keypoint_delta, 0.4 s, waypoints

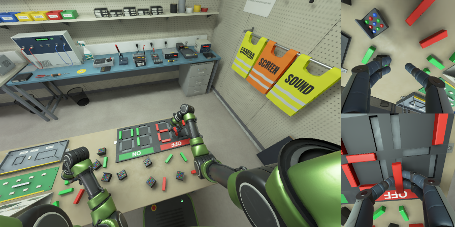R 40 779 481, 0 100 -1, 97 0 24, 13, tips 0 -15 145, 12 15 147, -12 16 146. L -509 751 162, -12 99 11, -69 0 -72, 30, tips 0 24 146, 12 -23 147, -12 -23 147. Base. Camera 1626, 0 76 65, 100 0 0

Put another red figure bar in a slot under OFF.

R504508501512500505488500499t500511496i500490496m500491497 L467508453516504501536504447t500500500i500500500m500500500 B500500500
